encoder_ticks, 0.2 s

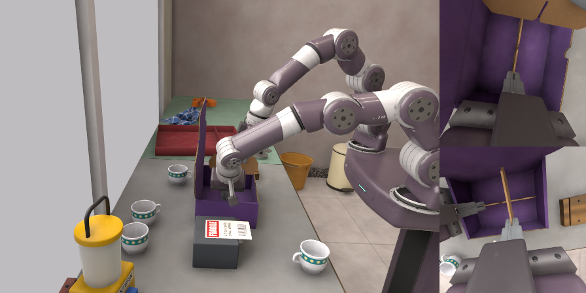R joints -23 25 15 91 -8 37 27, 505 -25 159, 24 1 -97, 3 -100 0, 2. L joints 0 31 59 34 -145 -61 72, 549 74 69, 1 -51 -86, -100 -2 0, 2. Torso joints 615. Base. Camera 548 954 566, 3 -93 -36, -100 -6 6
1790,2327,2216,3079,1952,2471,2356,2,2046,2397,2717,2433,402,1355,2872,2,615,0,0,2048

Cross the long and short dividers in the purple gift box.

1755,2375,2208,3027,1947,2482,2398,0,2046,2401,2718,2432,402,1359,2869,0,614,0,0,2048
